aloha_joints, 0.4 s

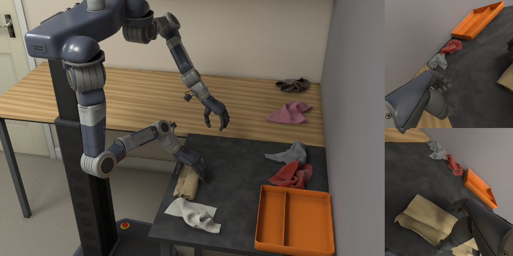R joints 47 11 -116 87 -27 -67 74, 342 32 26, 3 0 -100, 100 8 3, 95, tips 15 -8 124, 21 102 125, 4 102 125, -13 102 122, -28 101 104. L joints 85 72 -136 111 8 -34 69, 380 272 112, 2 0 -100, -99 14 -2, 40, tips 15 -20 124, 21 -75 125, 4 -75 125, -12 -75 122, -28 -77 109. Torso joints 706. Base. Camera 761 -1295 1129, -25 81 -54, 96 29 -1
[1.477, 1.251, -2.377, 1.934, 0.137, -0.595, 1.203, 0.42, 0.015, -0.020, 0.124, 0.021, -0.075, 0.125, 0.004, -0.075, 0.125, -0.012, -0.075, 0.122, -0.028, -0.077, 0.109, 0.817, 0.196, -2.017, 1.511, -0.473, -1.175, 1.286, 0.99, 0.015, -0.008, 0.124, 0.021, 0.102, 0.125, 0.004, 0.102, 0.125, -0.013, 0.102, 0.122, -0.028, 0.101, 0.104, 0.706, 0.000, 0.000, 0.000]

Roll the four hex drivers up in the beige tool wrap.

[1.476, 1.251, -2.377, 1.934, 0.137, -0.595, 1.203, 0.42, 0.015, -0.020, 0.124, 0.021, -0.075, 0.125, 0.004, -0.075, 0.125, -0.012, -0.075, 0.122, -0.028, -0.076, 0.109, 0.810, 0.190, -2.013, 1.472, -0.485, -1.145, 1.306, 0.99, 0.015, -0.008, 0.125, 0.021, 0.102, 0.125, 0.004, 0.102, 0.125, -0.013, 0.103, 0.121, -0.028, 0.101, 0.104, 0.706, 0.000, 0.000, 0.000]
